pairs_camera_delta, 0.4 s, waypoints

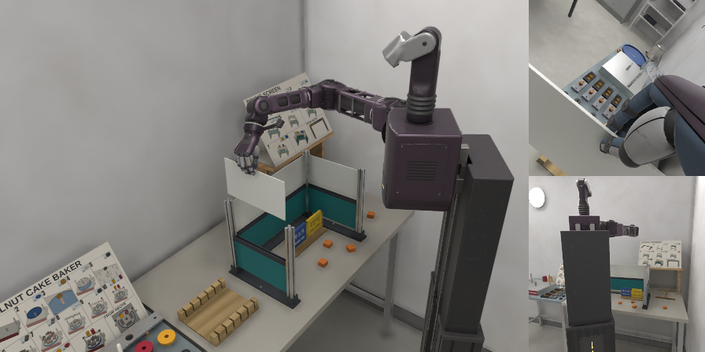R -36 -15 1393, 14 91 39, -56 40 -73, 0, tips 13 33 104, 18 43 105, 4 43 105, -11 41 103, -22 42 91. Base. Camera 1157, -7 -87 -50

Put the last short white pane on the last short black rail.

position x=-2 y=-2 z=+0 rotation rx=+1.5 ry=-0.8 rz=+1.1 thumb thumb_x=+0 thumb_y=+26 thumb_z=-13 index index_x=-2 index_y=-19 index_z=-10 middle middle_x=+0 middle_y=-4 middle_z=-2 ring ring_x=+1 ring_y=-6 ring_z=-3 little little_x=+0 little_y=+0 little_z=+0
